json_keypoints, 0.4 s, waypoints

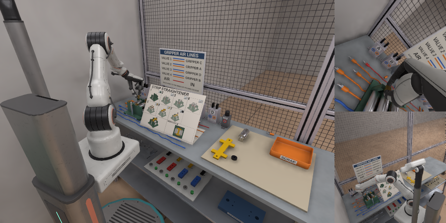R 671 230 130, -7 -22 -97, 96 -29 0, 3, tips 22 49 176, 23 82 178, 9 64 89, -14 60 80, -31 60 72. Base. Camera -408 -561 640, 80 39 -45, 43 -90 -2
{"arm": {"points": [678.8, 255.6, 247.0, 659.6, 233.1, 130.2, 681.8, 226.3, 130.1], "thumb": [21.9, 48.7, 176.1], "index": [23.0, 82.3, 178.0], "middle": [9.5, 64.1, 89.4], "ring": [-14.2, 60.3, 79.7], "little": [-31.4, 59.6, 72.3]}, "base": [0.0, 0.0, 0.000]}

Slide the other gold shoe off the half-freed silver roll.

{"arm": {"points": [677.5, 244.6, 248.9, 663.4, 233.4, 129.9, 682.5, 227.6, 129.8], "thumb": [23.4, 63.9, 171.6], "index": [25.4, 66.2, 172.5], "middle": [9.4, 64.1, 89.2], "ring": [-14.2, 59.8, 79.6], "little": [-30.9, 59.6, 72.2]}, "base": [0.2, 0.0, 0.000]}
